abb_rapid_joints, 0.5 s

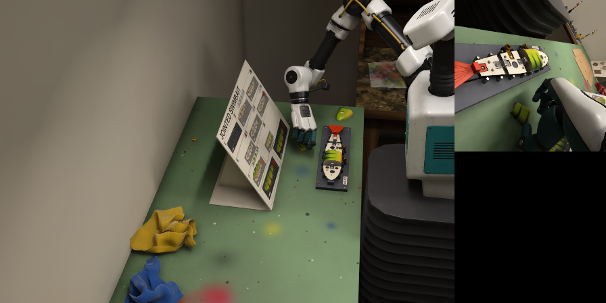R joints -46 132 106 -5 42 27, 386 -243 21, 17 10 -98, -49 87 0, 27, tips 16 18 107, 16 76 108, 6 44 74, -10 40 66, -21 39 59. Torso joints 270. Base. Camera 265 1283 1226, 19 -76 -63, -98 -20 -5
MoveAbsJ [-46.4,131.7,106.2,-4.8,42.5,27.4], vmax, fine, tool0;
g_MoveTo 27.0;
Set_thumb [15.9,18.0,106.5];
Set_index [16.1,76.2,107.6];
Set_middle [5.7,43.6,74.4];
Set_ring [-9.6,40.4,65.6];
Set_little [-21.4,39.4,59.3];
Set_torso [269.7];
Set_base [0.0,0.0,0.0];

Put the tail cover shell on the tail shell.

MoveAbsJ [-50.6,133.0,105.5,-0.6,40.1,22.3], vmax, fine, tool0;
g_MoveTo 27.3;
Set_thumb [15.9,17.8,106.5];
Set_index [15.9,76.9,108.0];
Set_middle [5.7,43.7,74.5];
Set_ring [-9.6,40.6,65.0];
Set_little [-21.2,39.4,59.3];
